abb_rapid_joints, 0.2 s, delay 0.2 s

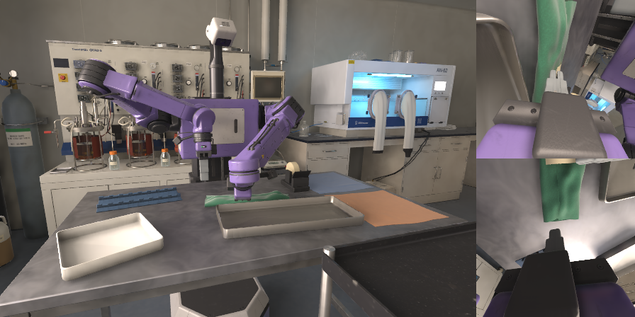R joints 128 41 61 144 -59 -80 34, 309 -105 86, 13 0 -99, 99 -10 13, 0. L joints 99 -7 49 57 26 -136 -4, 394 3 43, -79 20 -58, -57 15 81, 2. Torso joints 715. Base. Camera 1182 -243 330, -94 28 -20, 29 96 0
T_ROB_R: MoveAbsJ [128.3,41.0,61.1,143.7,-59.1,-80.0,33.5], vmax, fine, tool0;
T_ROB_R: g_MoveTo 0.0;
T_ROB_L: MoveAbsJ [99.3,-7.3,49.5,57.5,26.3,-136.0,-4.0], vmax, fine, tool0;
T_ROB_L: g_MoveTo 1.6;
Set_torso [715.1];
Set_base [0.0,0.0,0.0];

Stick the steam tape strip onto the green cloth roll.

T_ROB_R: MoveAbsJ [128.2,40.0,61.3,143.4,-59.4,-79.7,34.3], vmax, fine, tool0;
T_ROB_L: MoveAbsJ [98.9,-7.5,49.4,57.0,26.1,-136.0,-4.2], vmax, fine, tool0;
T_ROB_L: g_MoveTo 0.3;
